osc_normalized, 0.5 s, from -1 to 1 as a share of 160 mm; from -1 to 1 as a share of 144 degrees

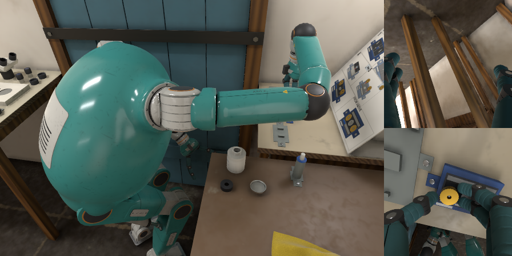R 590 -196 807, 1 1 -100, -40 -92 -1, 27, tips 0 -23 145, 12 21 147, -12 22 147. L 310 -29 457, 32 -62 -72, 92 2 40, 126, tips 0 75 145, 12 -74 147, -12 -74 147. Base. Camera -152 -727 1353, 39 67 -63, 84 -53 -5

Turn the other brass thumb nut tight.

[-0.013, -0.002, 0.000, -0.002, -0.006, 0.410, 0.57, 0.000, 0.000, 0.000, 0.000, 0.000, 0.000, 0.000, 0.000, 0.000, 0.000, 0.000, 0.000, 0.000, 0.000, 0.000, -1.00, 0.000, 0.000, 0.000, 0.000, 0.000, 0.000, 0.000, 0.000, 0.000, 0.000, 0.000, 0.000]
